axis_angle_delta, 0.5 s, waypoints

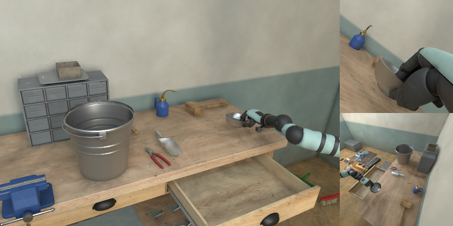R 403 121 1002, 56 0 -83, 83 0 56, 0, tips 15 44 123, 21 57 125, 5 55 125, -12 42 56, -28 40 51. Base. Camera -517 1007 1646, 80 -41 -44, -44 -90 4

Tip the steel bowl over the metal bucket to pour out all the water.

position: 1.5 0.3 0.7; rotation: -0.24 -0.53 0.81 5.6; thumb: 0.6 3.5 -2.1; index: -0.2 -2.1 -1.0; middle: 0.0 -2.1 -1.3; ring: 0.0 0.0 0.0; little: 0.0 0.0 0.0
